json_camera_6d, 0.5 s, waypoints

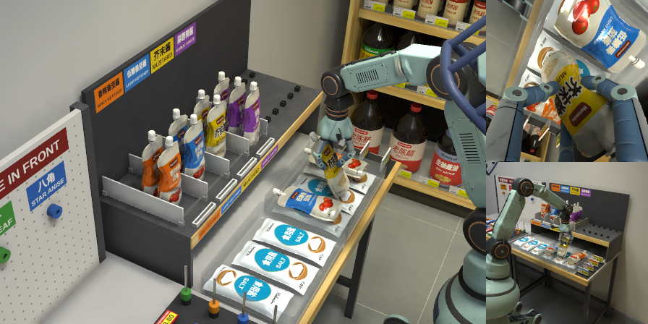R 248 -3 1827, 0 81 58, -89 -27 37, 40, tips 0 -20 145, 28 14 147, -30 15 147. Base. Camera 1214, 4 -80 -60
{"arm": {"position": [0.248, -0.003, 1.827], "rotation": [-0.458, 0.516, -0.724, -0.889, -0.267, 0.372], "gripper": 0.040, "thumb": [0.000, -0.020, 0.145], "index": [0.028, 0.014, 0.147], "middle": [-0.030, 0.015, 0.147]}, "base": [0.000, 0.000, 0.000]}

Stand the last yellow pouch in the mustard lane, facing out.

{"arm": {"position": [0.248, -0.053, 1.771], "rotation": [-0.463, 0.516, -0.721, -0.827, -0.545, 0.142], "gripper": 0.024, "thumb": [0.000, -0.019, 0.145], "index": [0.021, 0.012, 0.145], "middle": [-0.021, 0.013, 0.145]}, "base": [0.000, 0.000, 0.000]}
